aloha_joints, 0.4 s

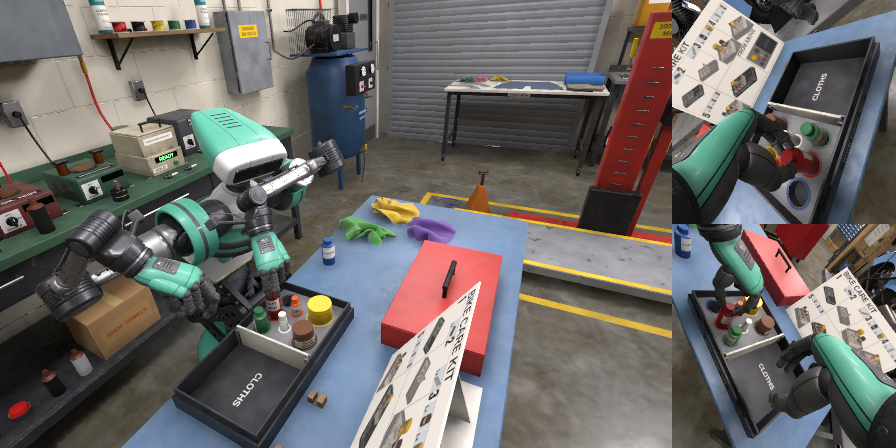R joints 13 89 49 100 114 -97 -21, 450 -413 196, 1 0 -100, 77 64 1, 34, tips 15 22 125, 24 72 126, 7 71 125, -10 40 66, -21 39 60. L joints 141 -5 -91 87 88 -73 64, 456 -224 113, 0 4 -100, -85 53 2, 15, tips 15 -29 124, 24 -59 125, 6 -60 125, -10 -43 56, -22 -42 51. Torso joints 88. Base. Camera 986 -666 663, -51 70 -49, 82 57 -5
[2.465, -0.091, -1.583, 1.516, 1.534, -1.271, 1.123, 0.16, 0.015, -0.029, 0.124, 0.024, -0.059, 0.125, 0.006, -0.060, 0.125, -0.010, -0.043, 0.056, -0.022, -0.042, 0.051, 0.227, 1.549, 0.856, 1.743, 1.983, -1.686, -0.369, 0.36, 0.015, 0.022, 0.125, 0.024, 0.072, 0.126, 0.007, 0.071, 0.125, -0.010, 0.040, 0.066, -0.021, 0.039, 0.060, 0.088, 0.000, 0.000, 0.000]

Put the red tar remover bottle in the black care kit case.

[2.460, -0.089, -1.593, 1.526, 1.527, -1.262, 1.133, 0.01, 0.016, -0.048, 0.118, 0.022, -0.050, 0.122, 0.006, -0.049, 0.120, -0.011, -0.042, 0.056, -0.021, -0.041, 0.052, 0.228, 1.549, 0.856, 1.743, 1.982, -1.687, -0.368, 0.36, 0.015, 0.022, 0.125, 0.024, 0.072, 0.126, 0.007, 0.071, 0.125, -0.010, 0.040, 0.065, -0.021, 0.039, 0.059, 0.088, 0.000, 0.000, 0.000]
